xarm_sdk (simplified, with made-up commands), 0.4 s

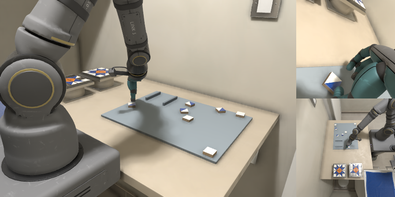R 457 123 36, 0 0 -100, 73 69 0, 21, tips 13 16 91, 14 63 92, 5 36 62. Base. Camera -129 -400 346, 74 57 -36, 62 -78 3
arm.set_servo_cartesian([456.8, 122.6, 35.9, 180.0, 0.0, 133.4])
arm.set_gripper_position(224)
arm.move_thumb(13.3, 16.0, 90.8)
arm.move_index(13.6, 63.3, 92.1)
arm.move_middle(5.2, 36.5, 62.4)
base.move(0.0, 0.0, 0.0)

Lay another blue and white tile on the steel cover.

arm.set_servo_cartesian([456.6, 122.3, 17.7, 179.9, 0.0, 133.4])
arm.move_thumb(12.7, 16.8, 90.7)
arm.move_index(13.6, 63.3, 92.0)
arm.move_middle(5.2, 36.5, 62.5)
base.move(0.1, 0.1, 0.0)
